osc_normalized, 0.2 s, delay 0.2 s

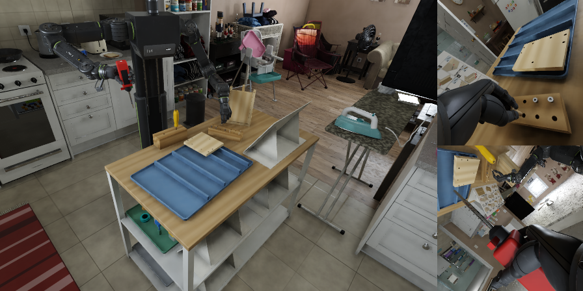R 515 -301 1236, 99 17 -1, -17 99 0, 30, tips 12 -1 106, 22 45 100, 4 38 100, -12 39 99, -24 48 90. L 489 234 887, 0 0 -100, -96 29 0, 0, tips 13 -32 105, 20 -46 105, 5 -42 106, -8 -35 50, -18 -34 45. Base. Camera 1570 -584 1646, -66 49 -57, 55 83 7

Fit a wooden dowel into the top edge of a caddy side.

[0.000, 0.000, 0.000, 0.000, 0.000, 0.000, 0.62, 0.000, 0.000, 0.000, 0.000, 0.000, 0.000, 0.000, 0.000, 0.000, 0.000, 0.000, 0.000, 0.000, 0.000, 0.000, 0.004, 0.184, 0.187, -0.013, -0.027, 0.002, 0.99, 0.000, 0.000, 0.000, 0.000, 0.000, 0.000, 0.000, 0.000, 0.000, 0.000, 0.000, 0.000, 0.000, 0.000, 0.000, 0.000, 0.000, 0.000]
